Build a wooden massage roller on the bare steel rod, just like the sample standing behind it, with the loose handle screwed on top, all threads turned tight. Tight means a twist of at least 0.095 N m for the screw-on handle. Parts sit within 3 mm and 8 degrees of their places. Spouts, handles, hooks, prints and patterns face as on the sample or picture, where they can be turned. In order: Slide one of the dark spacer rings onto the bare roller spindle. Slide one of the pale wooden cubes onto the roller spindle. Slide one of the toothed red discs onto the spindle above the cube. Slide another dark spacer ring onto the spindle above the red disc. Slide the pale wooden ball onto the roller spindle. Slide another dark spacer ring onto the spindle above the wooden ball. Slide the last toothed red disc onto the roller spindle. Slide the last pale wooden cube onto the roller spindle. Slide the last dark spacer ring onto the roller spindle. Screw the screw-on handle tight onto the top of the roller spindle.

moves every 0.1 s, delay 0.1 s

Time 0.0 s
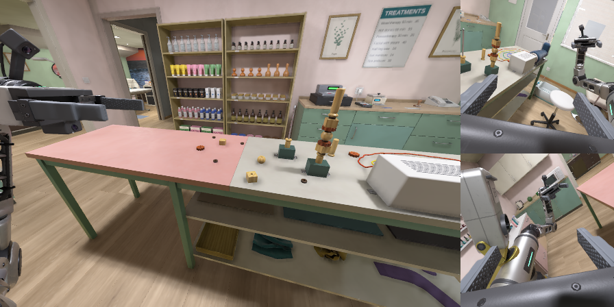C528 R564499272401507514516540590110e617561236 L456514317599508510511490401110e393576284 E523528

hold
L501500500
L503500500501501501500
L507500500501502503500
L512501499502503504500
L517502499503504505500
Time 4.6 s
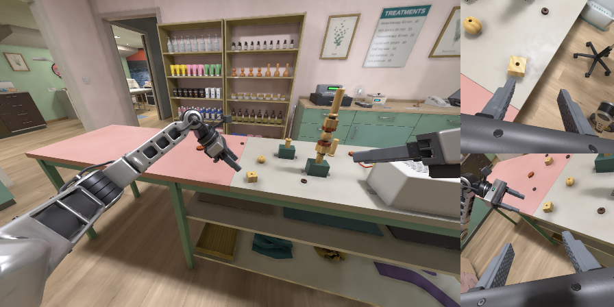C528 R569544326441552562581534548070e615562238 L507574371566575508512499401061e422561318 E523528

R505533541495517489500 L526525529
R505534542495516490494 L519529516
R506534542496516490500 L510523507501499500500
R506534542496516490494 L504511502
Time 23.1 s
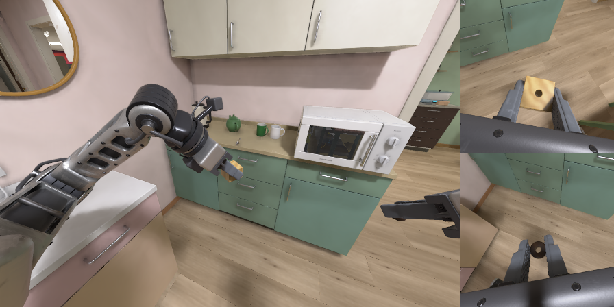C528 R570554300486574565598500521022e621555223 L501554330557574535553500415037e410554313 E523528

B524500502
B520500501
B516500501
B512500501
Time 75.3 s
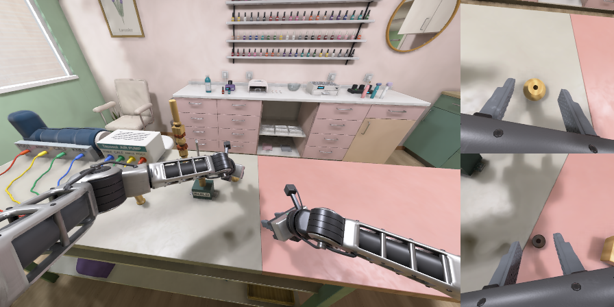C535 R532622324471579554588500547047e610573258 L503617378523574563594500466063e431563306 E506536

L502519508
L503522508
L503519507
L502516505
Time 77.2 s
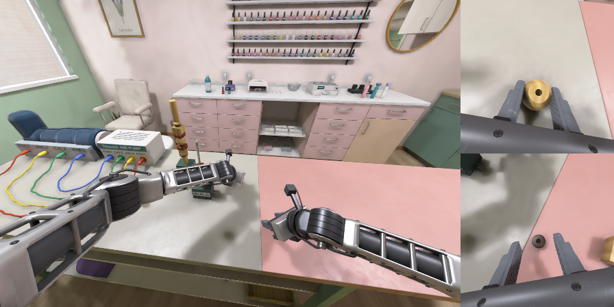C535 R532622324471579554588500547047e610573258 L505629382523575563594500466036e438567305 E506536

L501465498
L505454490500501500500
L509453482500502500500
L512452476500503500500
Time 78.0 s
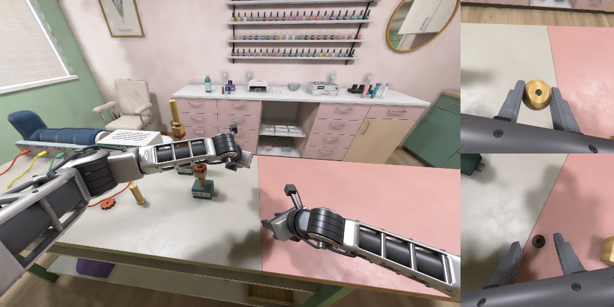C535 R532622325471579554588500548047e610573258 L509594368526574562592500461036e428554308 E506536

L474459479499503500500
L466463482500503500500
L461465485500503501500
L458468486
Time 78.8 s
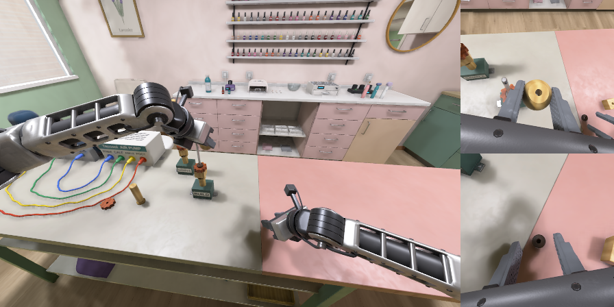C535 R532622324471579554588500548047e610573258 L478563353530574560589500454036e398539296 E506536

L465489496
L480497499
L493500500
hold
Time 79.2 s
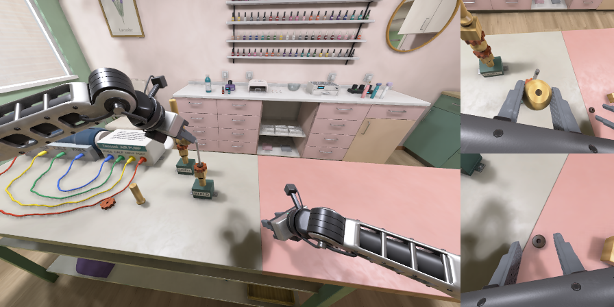C535 R532621325471579554588500547047e610573258 L467559352531574559588500453036e388537287 E506536

hold
L505501511
L510502521
L512503525
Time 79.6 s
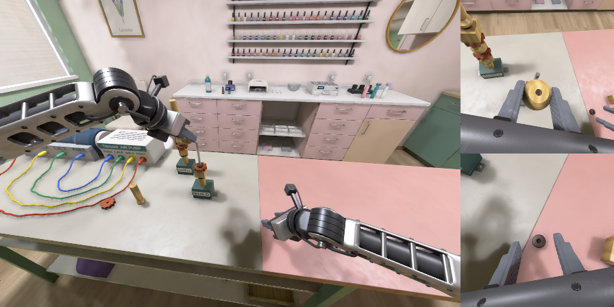C535 R532621325471579554588500547047e610573258 L468559355531574559589500454036e389537288 E506536

L510503521
L506504513
L502505505
L500505501
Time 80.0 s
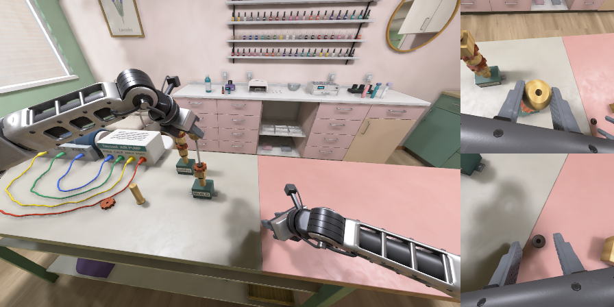C536 R532621324471579554588500547047e610573258 L471561362531574559589500453036e394538293 E506536

L500505499
L500504500
hold
L500500500
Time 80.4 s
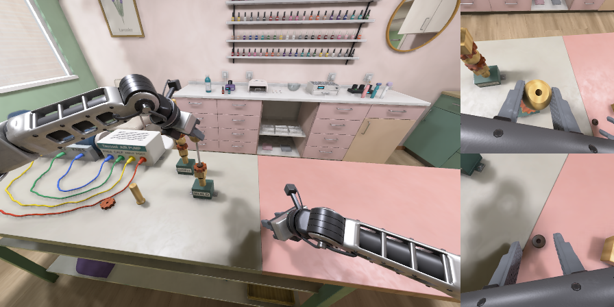C535 R532621324471579554588500547047e610573258 L471563362531574559589500454036e394539293 E506536

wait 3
L500512500
L500526500
L500537500e496512495
R499502501 L500540500e498512496
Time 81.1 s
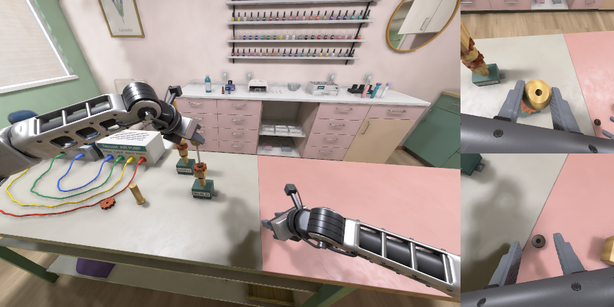C535 R532621325471579554588500547047e610573258 L471568362531574559589500454036e394541293 E506536

R497510505500501500500 L500538500
R494519510 L500533500
R494520509 L499523500
R496516505 L500513499
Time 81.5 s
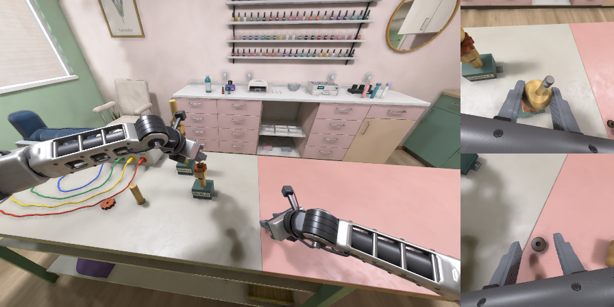C535 R531626327471579554588500547047e608576259 L471584362531574559589500454036e393547291 E506536

R499509502 L500506499
hold
hold
R500500500500500500460 L500500500500500500520
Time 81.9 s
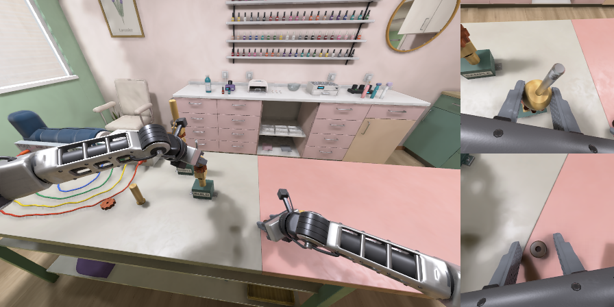C535 R530630328471579554588500547047e606578259 L471588362531574559589500454036e393549291 E506536

R500500500500500500460
R500500500500500500460
R500500500500500500479
hold
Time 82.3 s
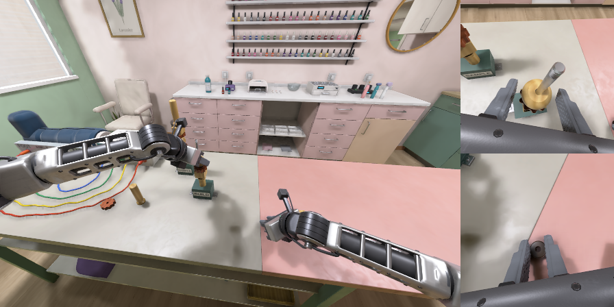C535 R530630328471579554588500547021e606578259 L471588362531574559589500454056e393549291 E506536

hold
R499482500e504491505 L492494486
R497465501500499500500 L482490473
R488456506500498500500 L467493473500498500500
R478456511500496500500 L455502482499495500500
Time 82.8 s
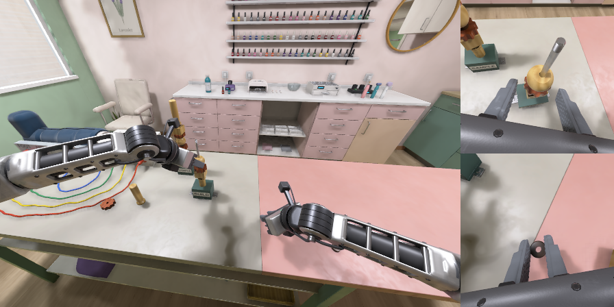C535 R529621329471579554588500548021e607574261 L466585355531574560589500454056e389547286 E506536

R470457514500495500500 L448508491499494500500
R468459516500495500500 L446511496499494500500
R467460516500495500500 L445511498499493500500
R467460516500494500500e474482533 L445511498499492500500
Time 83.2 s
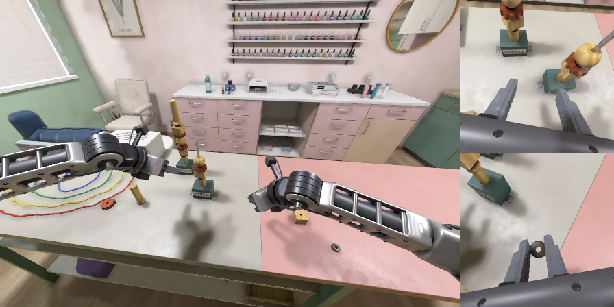C535 R516603335467579552584500554021e600570273 L444589351525575561593500462056e378544270 E506536

R467460516500494500500 L445511498499492500500
R467460516500495500500 L446512498499492500500
R467460516500495500500 L446513497499492501500
R467460516501494500500 L446514496499492501504
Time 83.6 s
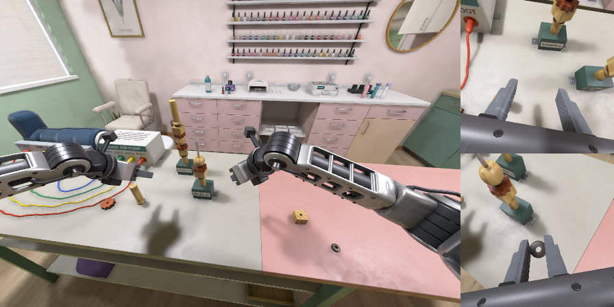C535 R502585342463579549580500560021e588562287 L420594350518576563596499473056e372539257 E506536

R467460516501494500500 L446515494499490500500
R467460517500495501500 L447517493498489500504
R466463518500495500500 L449521490498487500500
R465468520500496500500 L452525488498484501506
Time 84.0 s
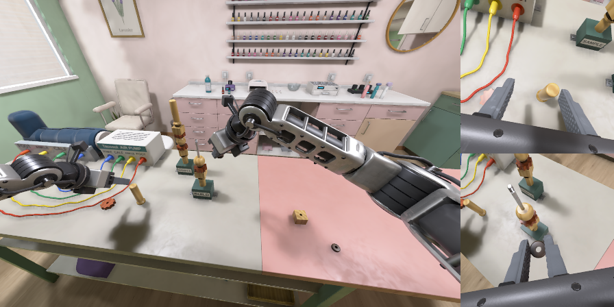C535 R488568349459579546574500567021e574552296 L397601347508577563599499488064e370535249 E506536

R466480520 L456530486498483501500
R471492519501499501500 L463534488498484501500
R484499512 L476536496499489500500
R495500505 L490533504500495500500
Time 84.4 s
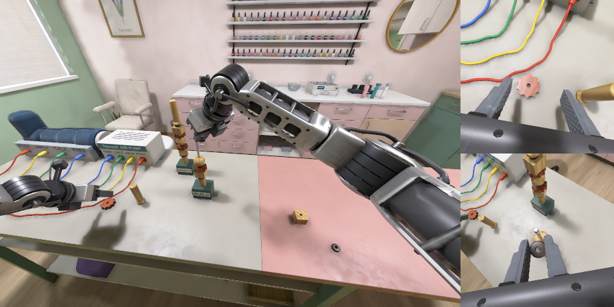C535 R474561357457579544572500569021e558543300 L379614342493579561599500512070e370534247 E506536

L497520504
hold
hold
hold
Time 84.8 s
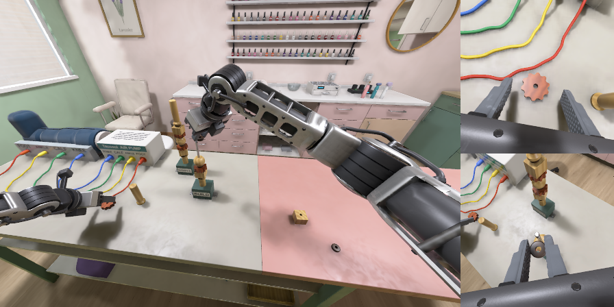C535 R474561357457578545572500569021e556543300 L378621343492579561599500514070e371538251 E506536

R501501500
hold
L500499501
L500499501500499500500
hold
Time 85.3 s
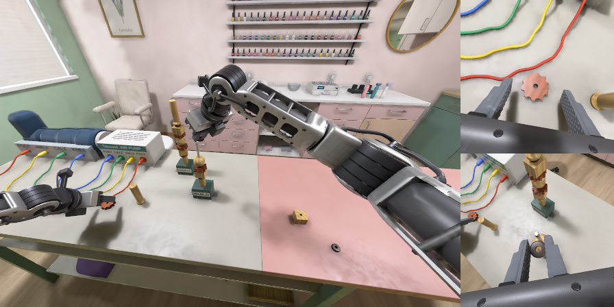C535 R474561357457578545572500569021e557543300 L378621343491579561599500514070e371538251 E506536

hold
hold
R492502508
R485504515
R487505512
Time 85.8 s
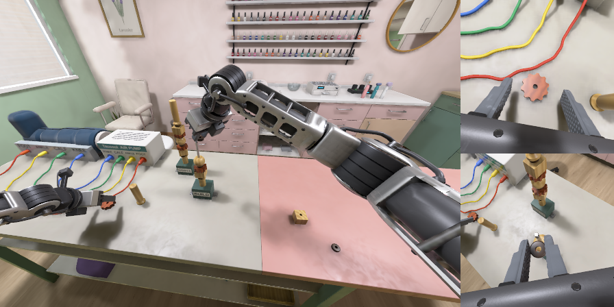C535 R473561359457578545572500569021e555543300 L378621343491579561599500515070e371538251 E506536

R494505506
R499506502500500500500
R500506500
R500504500
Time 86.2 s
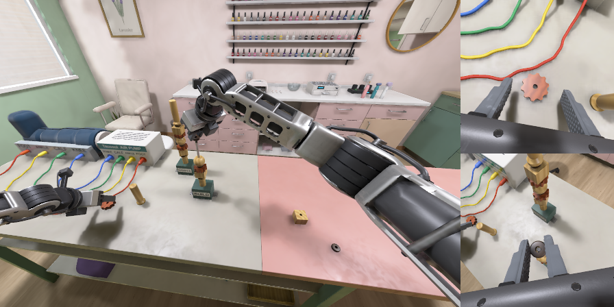C535 R469564362457579544572500569021e550542300 L378621343491579561599500515070e371538251 E506536

hold
hold
hold
R500513500
R500527500 L500502501
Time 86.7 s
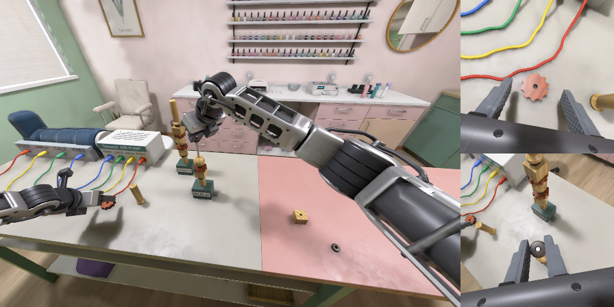C535 R469565362457579544572500569021e550543300 L378621343491579561599500515070e371538251 E506536

R500534500 L499511507
R500531500 L498521512
R500524500 L498522511
R500515500 L499517507
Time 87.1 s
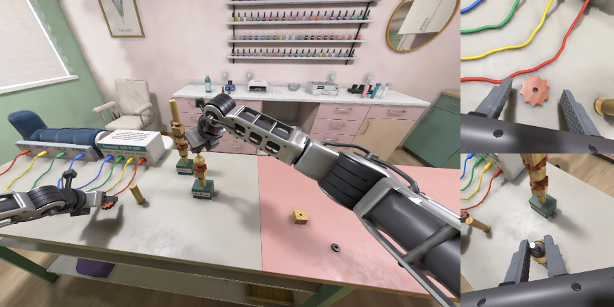C535 R469577362457579544572500569021e552550299 L377626346491579561599500515070e372541254 E506536

R500506499 L500509503
hold
R500501500
R500500500500500500519 L500500500500500500460
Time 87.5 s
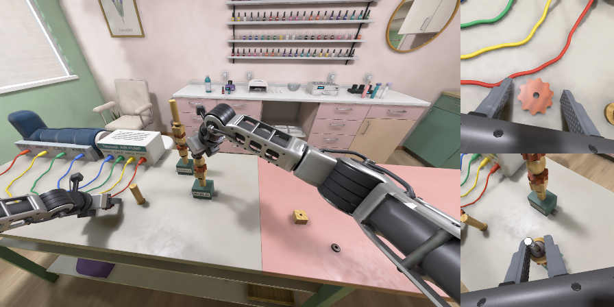C535 R469581362457579544572500569021e552552298 L377630348491579561599500515070e373544257 E506536

R500500500 L500500500500500500460
L500500500500500500460
L500500500500500500490
L500500500500500500490
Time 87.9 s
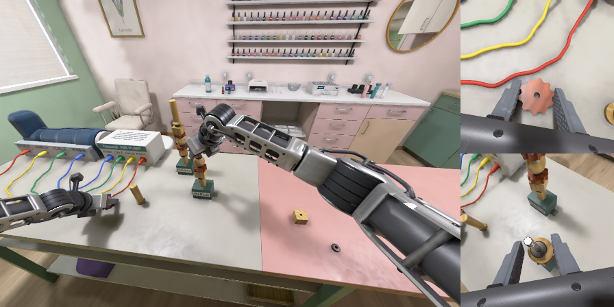C535 R469581362457579544572500569040e552552298 L377630348491579561599500515046e373544257 E506536

L500500500500500500490
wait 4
R513495488 L501483500
R527492477500502500500 L503465500500501500500
R540502477500507500500 L513454499500503500500
R546517483500512500500 L524454500500504500500
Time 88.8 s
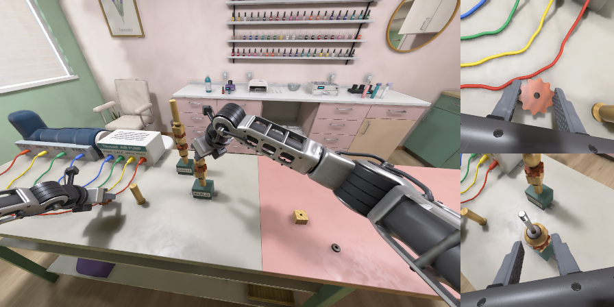C535 R477579356458578546574500568040e559553298 L378620348492579561599500514046e372541254 E506536

R549526486499515500500 L531456500500505500500
R550527486499516500500 L534457500500506500500
R550524483500514500500 L535458499500507500500
R549522480500512500500 L535458500500507500500
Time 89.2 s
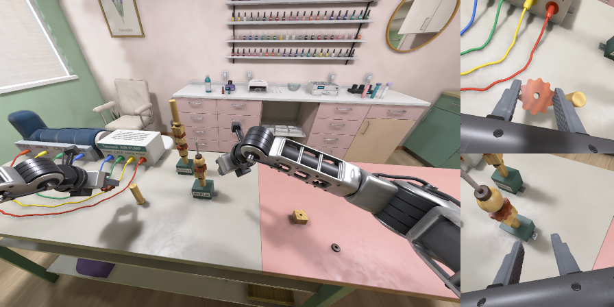C535 R498589349469579553587500550040e577560292 L392601348496579562600500506046e370536250 E506536

R549519477499510499500 L536459500500506500500
R549517475499509499503 L538460500500506500500
R549515474500509500500 L539462500500507500500
R548514473500508500500 L541464499499508499500
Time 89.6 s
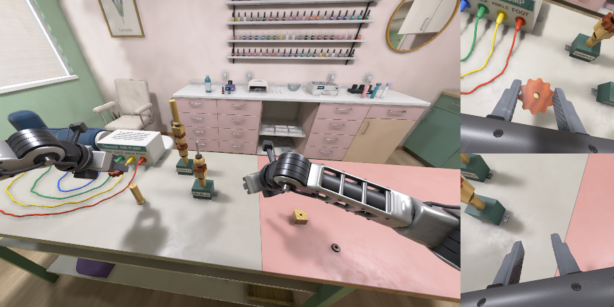C535 R519597339478579557593500536043e595565281 L408584347502579562600501496046e371535250 E506536

R548513472500507500500 L544467499499508499500
R548513472500507500500 L546470499500508500500
R548512471499507500500 L549474500501508500500e510504532
R547512471499506500500 L551479499500509500500
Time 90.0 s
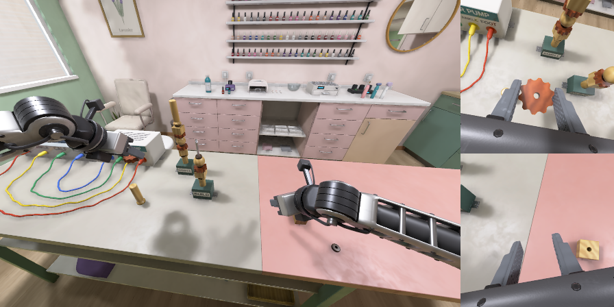C535 R540603327484579560597500526043e611565263 L427570347510579561599500484046e373538260 E506536

R547512471500506499500 L553483499500509500500
R547511470500507499503 L554487499500509500500
R547511470500507500500 L554489502500509500500
R548512471500506500500 L552490505500508500500
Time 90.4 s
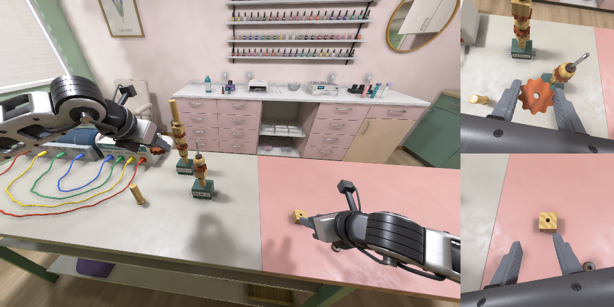C535 R561608314490579561599500516046e624557243 L450563347517579559596500471046e380540276 E506536

R548515472500506500500 L545494510500505499500
R544519475499506500500 L535498513
R529526487499504500500 L519500509
R514529500
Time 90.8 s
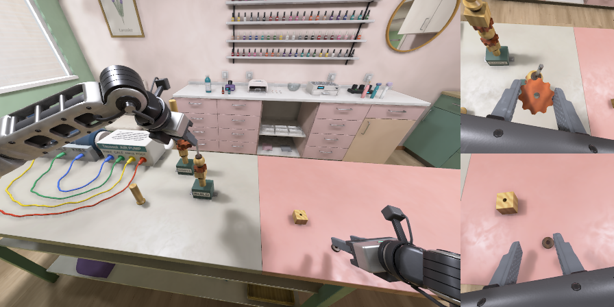C535 R580615303495579561600500508046e629542224 L467561351522579557594500465046e392541291 E506536

R504520504
R501507502
hold
hold
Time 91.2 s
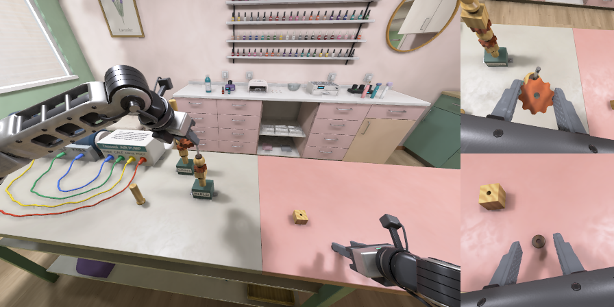C535 R582622304495579561600500507046e629544225 L468560351522579558594500465046e393541292 E506536

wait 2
L504502511
L507503522
L509503526
L507502523
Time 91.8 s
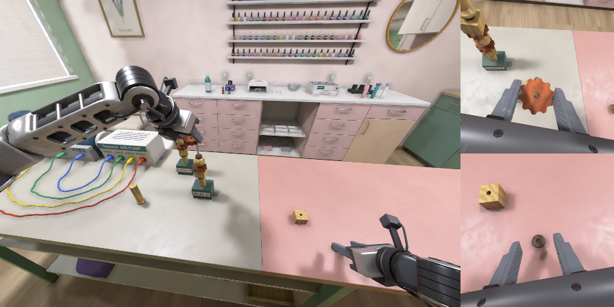C536 R582622304496579561600500507046e628544225 L470561357522579557594499465046e396542294 E506536

L504504514
L502505505
L500506501e499500499
L500506500e497499498
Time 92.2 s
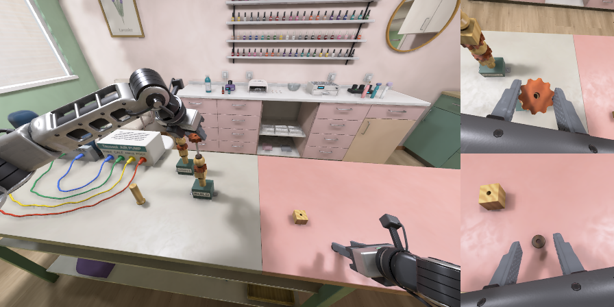C536 R582622304495579561600500507046e629544225 L471563362522579558594500465046e400542297 E506536

hold
hold
hold
hold
L500512500
